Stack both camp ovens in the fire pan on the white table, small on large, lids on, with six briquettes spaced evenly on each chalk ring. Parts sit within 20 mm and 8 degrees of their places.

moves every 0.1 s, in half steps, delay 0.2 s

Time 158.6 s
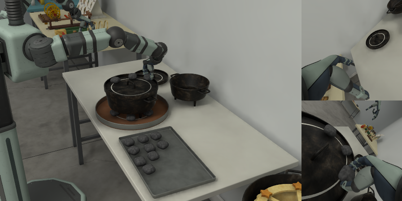C528 R499686677500600501451499587039t513513604i520564605m505565605r491536547e465612611 L406655766500600500423500436081t512510603i520412605m505410606r491466555e358563701

hold
hold
R497502499
hold
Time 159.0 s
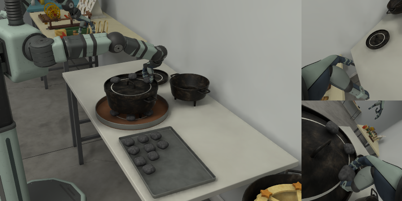C528 R499689678500600501449499586039t513513604i520564605m505565605r491536547e464619613 L406654765500600501423500436081t512510603i520412605m505410606r491466555e358563701

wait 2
Rt501520496
Rt500510499i500496500m500495499
R497500497t500499500i500501500m500500501
Rm500501500
Ri500501500
Rt500499500i500501500m500501500
R498494494i500502500m500502500
R499470487500502500500t500495500i500505500m500506500r500500501
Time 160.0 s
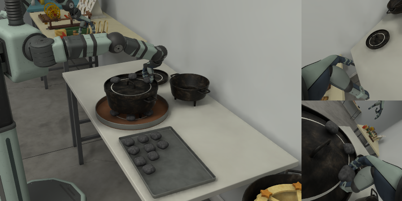C528 R499690678500600501450499586043t513510604i520566605m505566605r491536547e464619613 L406655765500600500423500436081t512510603i520412605m505410606r491466555e358563702

R502444478500508500500t500493500i500508500m500510500r500499504
R508436449502518499500t500490500i500511500m500511500r501498505
R512448418502528499500m500508500r501498506
R517470396500534500500
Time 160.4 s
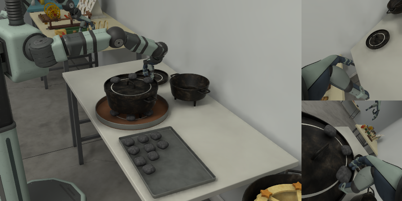C528 R500682675500600501453499588055t513505605i520572605m505573605r491535549e465612611 L407655766500600500423500436081t512510603i520412605m505410606r491466555e358563701

R518488389498538501500r500500503e500436429
R518500389500538500500r500500502
R518502389500538500500
R518506389498538501500
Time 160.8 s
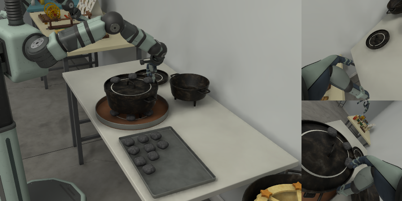C528 R504677654500600501477499597067t513499605i520579605m505579605r492534554e464593598 L406654765500600500423500436081t512510603i520412605m505410606r491466555e358563701

R517510392498538501500
R518520394500536500500
R517532396500536500500
R516546401500534500500
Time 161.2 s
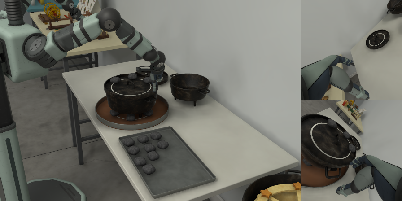C528 R508679631500600501504499600068t513499605i520579605m505579605r492533555e463586583 L406655765500600500423500436081t512510603i520412605m505410606r491466555e358563702

R515554408500532500500
R514562412500530500500
R513568415497530499500
R514570417497530499500
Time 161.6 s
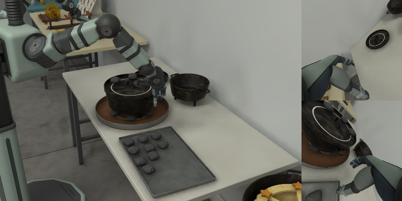C528 R512689611500600501528499596068t513499605i520579605m505579605r492533555e463589571 L407654765500600500423500436081t512510603i520412605m505410606r491466555e358563702

R512568418500530500500
R512566418500528500500
R512564422499526498500
R511554435499522498500
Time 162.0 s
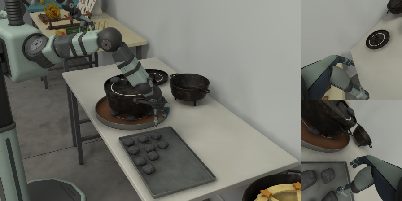C528 R515704593500600501549499587068t513499605i520579605m505579605r492533555e465600563 L407655765500600500423500436081t512510603i520412605m505410606r491466555e358563702

R508540449500518500500
R504520473500512500500
hold
hold
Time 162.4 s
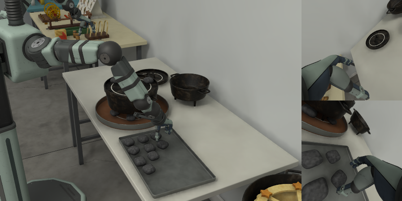C528 R518715580500600501561499579068t513499605i520579605m505579605r492533555e465610556 L407654765500600500423500436081t512510603i520412605m505410606r491466555e358563702

hold
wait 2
R496496501
R495496504
hold
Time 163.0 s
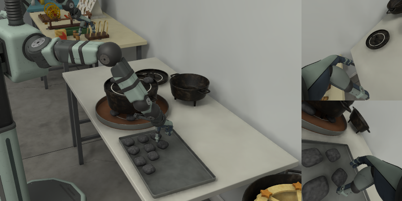C528 R518716580500600500562499578068t513499605i520579605m505579605r492533555e465611556 L407655765500600500423500436081t512510603i520412605m505410606r491466555e358563702

hold
hold
hold
R496510500t500502500i500497500m500498500
R497526499t500506500i500493500m500494500
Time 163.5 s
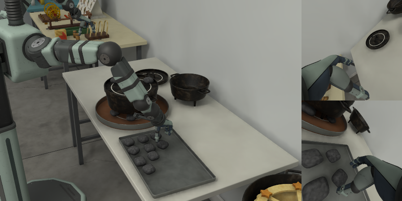C528 R518715581500600500562499578068t513499605i520579605m505579605r492533555e465611556 L407655765500600500423500436081t512510603i520412605m505410606r491466555e358563702

R497536499t500509500i500490500m500491500
R497536499t500511500i500489500m500489500
R497528499t500512500i500495500m500489500
R498518501t500504500i500495500m500495500
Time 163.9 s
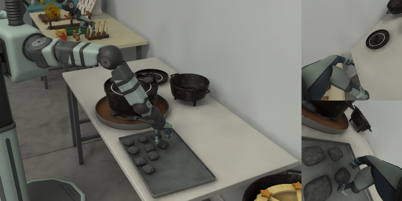C528 R518720580500600500562500578057t513504605i520573605m505574605r492533555e466615557 L407654765500600500423500436081t512510603i520412605m505410606r491466555e358563702

R498508501t500503500i500496500m500496500
Rt500503500i500498500
Rt501512499i499496500m500495499r500501498
Rt501519497i499492499m500492498r500500497
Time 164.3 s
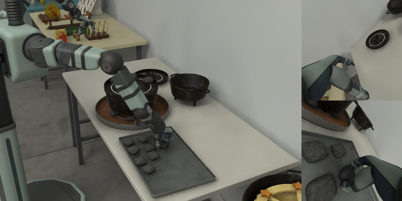C528 R518725580500600501562499578042t513511605i520566605m505566605r492533555e466620557 L406654765500600500423500436081t512510603i520412605m505410606r491466555e358563702

Rt501521496m500491497
Rt501522495i499489498m500489497r500500498
Rr500500498
R496496501r500500498
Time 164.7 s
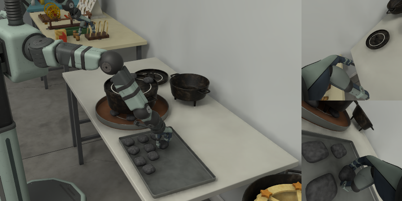C528 R518725580500600501562499578039t513513604i520565605m506565605r492534552e466620557 L406654765500600500423500436081t512510603i520412605m505410606r491466555e359563702

R494476502t502521496r500500498
R492450507499496498500
R480424521499490498500t502520496r500500498
R467408535500484500500
R457406548500478500500t501518497i499491499m499491498r500501498e485410510
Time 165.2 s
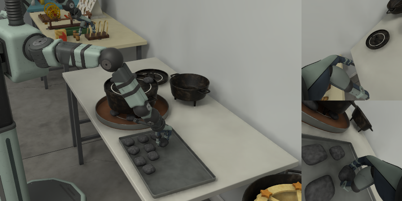C528 R517720581501600500561499579039t513513604i520565605m506564605r492534550e466615557 L407655765499600500423500436081t512510603i520412605m505410606r491466555e359563702

R447416556500472500500t501517497
R441424562500470500500i499492499
R438428566501468502500m500492498r500501499
R439430568501466502500t501516497
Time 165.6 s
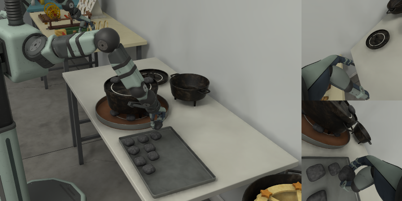C528 R509702590502600500549499587039t513513604i520565605m505564605r492535548e463596559 L406655765500600500423500436081t512510603i520412605m505410606r491466555e358563702

R438432570500466500500
R434438572500466500500r499501500
R431444575500464500500
R430454578500462500500t501518497m500491498
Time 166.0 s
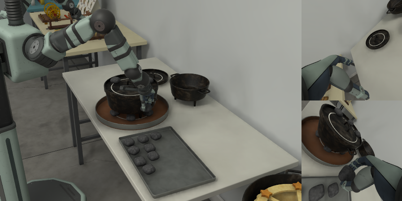C528 R497688604501600500527499596040t513513604i520565605m505564605r492536547e458582567 L407655765500600500423500436081t512510603i520412605m505410606r491466555e359563702

R429464580500462500500
R427478581501462502500i500491499
R427488581501460502500
R427494581500460500500
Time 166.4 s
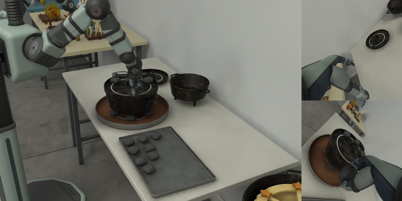C528 R482678621502600500500500600040t513513604i520565605m505564605r491536547e453572577 L406655765500600500423500436081t512510603i520412605m505410606r491466555e359563702

R426500579500460500500t501517497
R428510578500462500500
R433522574500464500500t501516497i499492498m499492498
R447536560500472500500
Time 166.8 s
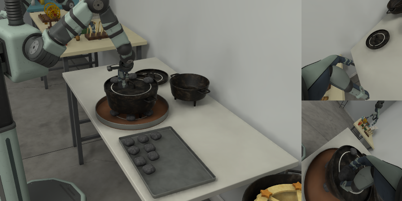C528 R467677638501600500471500596039t513513604i520565606m506564605r491536547e451570591 L407655765500600500423500436081t512510603i520412605m505410606r491466555e359563702

R461548542501480502500t501515498i499493499
R477548522503488501500t501517497i499492499
R490538508t501519497i499491499m500491498
R496520501t501520496
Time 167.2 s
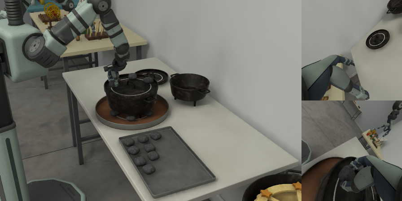C528 R456684651500600500452500587040t513512604i520565605m505564605r491536547e453576604 L406655766500600500423500436081t512510603i520412605m505410606r491466555e358563702

R499506498
Rt501519496
hold
hold
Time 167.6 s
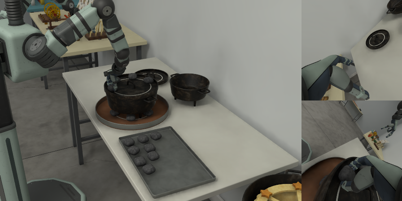C528 R455690653500600501450499586039t513513604i520565605m505565605r491536547e455580607 L406654765500600500423500436081t512510603i520412605m505410606r491466555e358563702

hold
R499500496t501509499i500495499m500495499
R499498496t500500501i500499500m500499500
Rt500499500i500501500m500501500
hold
Rt500500499i500502500m500502500
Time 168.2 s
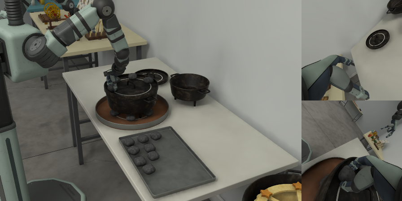C528 R454689653500600501450499586042t513511605i520565605m505565606r491536547e455580607 L406655765500600500423500436081t512510603i520412605m505410606r491466555e358563702

R501494497
R503470492500504500500t500496500i500505500m500506500
R509446484500510500500t500493500i500508500m500508500r500499504
R518442465500522500500t500490501i500510500m500510500r501498505
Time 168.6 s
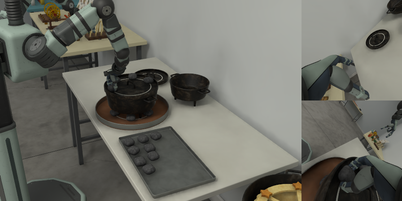C528 R455689653500600501450499587044t513510604i520567605m505567606r491536547e455580606 L406655765500600500423500436081t512510603i520412605m505410606r491466555e358563702

R528454446500532500500t500491500i500509500m500509500r501498506
R535472436502538499500t500495500
R539488435502538499500r500499503
R540498434500538500500r500500502
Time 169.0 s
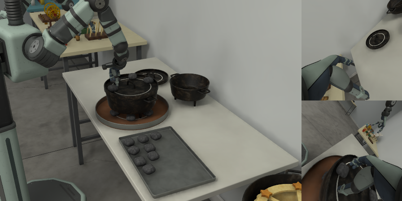C528 R460678644501600501466499594065t513500605i520578606m505578606r492534553e451571597 L406655765500600500423500436081t512510603i520412605m505410606r491466555e358563702

R539502435498538501500
R537502436498540501500r500500501
R537502436500538500500
R537504436500538500500
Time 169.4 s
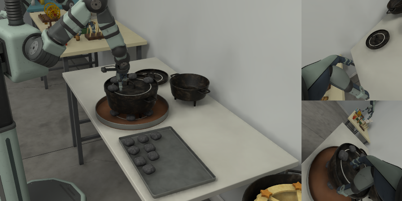C528 R468678631501600501494499600068t512499604i520580606m505580606r492534555e451569585 L407655765500600500423500436081t512510603i520412605m505410606r491466555e358563702

R537510436500538500500e504508455
R537516438499538498500e506514457
R537522436499538498500
R537530436500538500500
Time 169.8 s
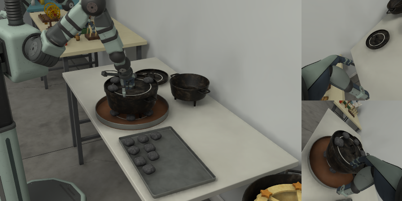C528 R476679617501600501522499598068t512499604i520580606m505580606r492534555e451569575 L406655765500600500423500436081t512510603i520412605m505410606r491466555e358563702

R537538436500538500500
R539546435500538500500
R537552438500538500500
R537558438500538500500
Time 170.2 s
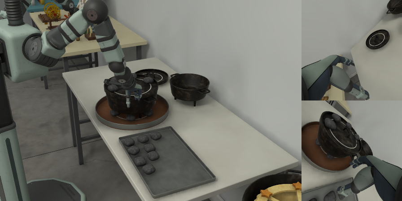C528 R485686604501600501548499588068t512499604i520580606m505580606r492534555e453574567 L406654765500600500423500436081t512510603i520412605m505410606r491466555e358563702

R537560436497538499500
R537560436497538499500
R536560438499538498500
R536560438500538500500
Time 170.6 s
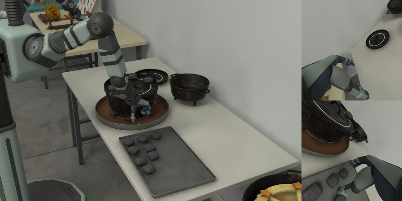C528 R493699590501600500570499571068t512499604i520580606m505580606r492534555e458585560 L407654765500600500423500436081t512510603i520412605m505410606r491466555e358563702

R533556442500536500500
R527546450499530498500
R521534461499524498500
R511518478
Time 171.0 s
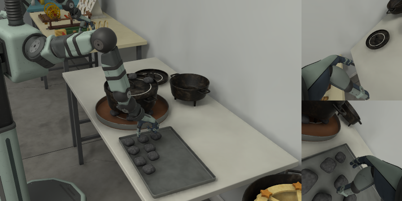C528 R501712578500600501587499550068t512499604i520580606m505580606r492534555e461597554 L407654765500600500423500436081t512510603i520412605m505410606r491466555e358563702

R501504493500504500500
R498498501
hold
hold
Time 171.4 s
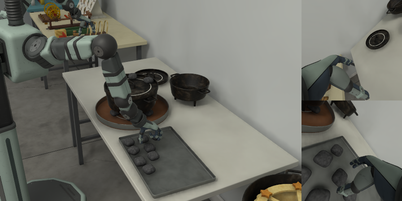C528 R503715574501600500590499543068t512499604i520580606m505580606r492534555e461602551 L407654765500600500423500436081t512510603i520412605m505410606r491466555e358563702

R497512499t500502500i500499500m500499500
R497526499500498500500t500506500i500495500m500495500
R497536499500496500500t500509500i500492500m500492500e503542486
R500536500t500511500i500490500m500489500e500542485
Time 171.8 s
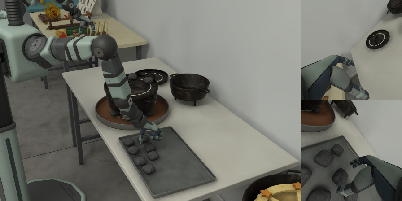C528 R503717574501600500590499543067t513500604i520579606m505579606r492534555e462603551 L407655765500600500423500436081t512510603i520412605m505410606r491466555e358563702

R497530499t500512500i500489500m500489500
R497518499t500502500i499500500m500499500
R498506501t500508499i499497499m500496499r500500499
Rt501515498i499494499m500493498r500500497
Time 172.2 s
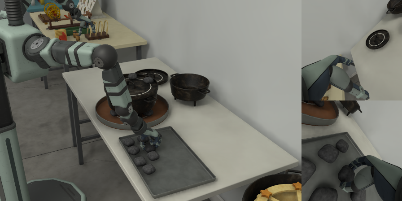C528 R504724574500600500590499544043t513512605i520567606m505567606r492534555e462611548 L407655765500600500423500436081t512510603i520412605m505410606r491466555e359563702

Rt501520496i500489498m500490497
R497498499i500491499m500491498
Rt501520496i499489499m500489498r500500498
Rr500500498
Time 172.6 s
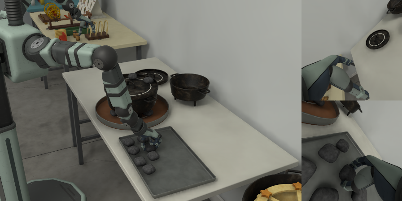C528 R504725574501600501590499544040t513514604i520567605m505567605r492534553e462612548 L407654765500600500423500436081t512510603i520412605m505410606r491466555e358563702

Rr500500498
R496496500t502520496r500500498
R497476503
R498452512499498498500r500500498
R497426525499494498500
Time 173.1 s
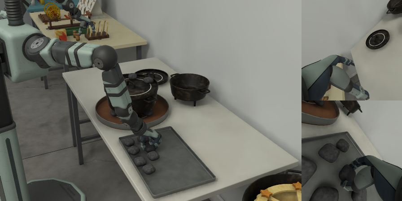C528 R503725574500600500590500544040t512514604i520566605m505566605r492534550e462612548 L407655765500600500423500436081t512510603i520412605m505410606r491466555e359563702

R496412538500492500500
R496410555500488500500r500501499
R493418569500484500500
R493426580500482500500e489440541
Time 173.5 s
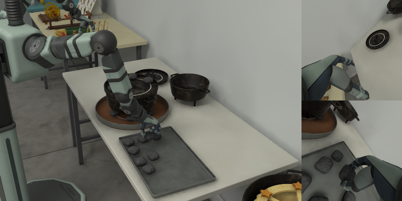C528 R503709580501600500587499548040t513514604i520566605m505566605r492534549e461599553 L407654765500600500423500436081t512510603i520412605m505410606r491466555e358563702

R494432587500482500500
R494434587500482500500r500501499
R494434587500482500500
R493436591500480500500
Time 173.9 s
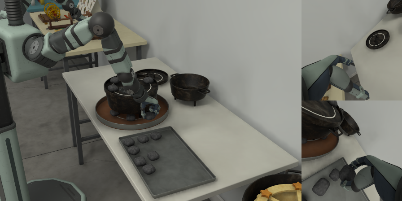C528 R502694597501600500580499559040t513514604i520566605m505566605r492535548e459585562 L407655765500600500423500436081t512510603i520412605m505410606r491466555e359563702

R494440593500480500500
R493450595500480500500
R495460599500478500500
R494472604502476499500
